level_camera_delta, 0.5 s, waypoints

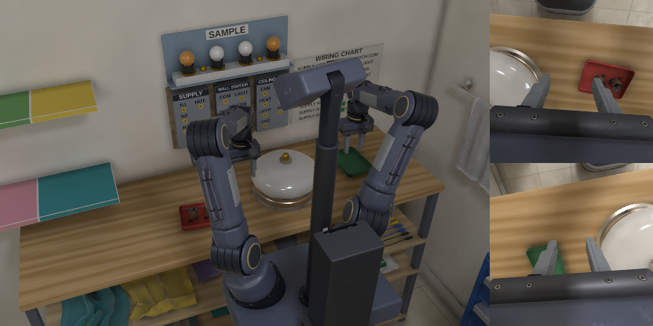R 355 958 1410, 0 100 0, -96 0 -28, 42. L -34 960 1268, 0 100 0, -94 0 -33, 62. Base. Camera 2042, -2 58 81, 100 3 0

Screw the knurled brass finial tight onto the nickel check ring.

R508501499500494500500 L499500500 B500500500
